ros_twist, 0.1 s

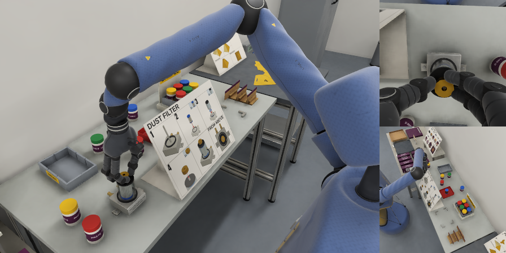R 648 143 133, 0 0 -100, -14 99 0, 17, tips 0 -22 177, 15 11 175, -15 24 178. Base. Camera 46 486 774, 56 -60 -56, -73 -69 1

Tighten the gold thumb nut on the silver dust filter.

twist: {linear: {x: 0.003, y: -0.002, z: 0.006}, angular: {x: 0.01, y: 0.00, z: -0.03}}
gripper: {position: 0.003}
thumb: {thumb_x: 0.000, thumb_y: 0.000, thumb_z: 0.000}
index: {index_x: 0.000, index_y: 0.000, index_z: 0.000}
middle: {middle_x: 0.000, middle_y: 0.000, middle_z: 0.000}
cmd_vel: {linear: {x: 0.000, y: 0.000}, angular: {z: 0.00}}
